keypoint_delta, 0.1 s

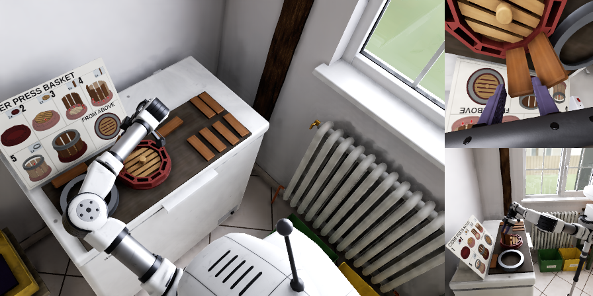R -225 1024 722, -53 84 10, -19 -1 -98, 41. Base. Camera 1167, 9 82 57, 99 -11 0

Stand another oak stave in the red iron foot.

R503485502511503514512509491 B500500500
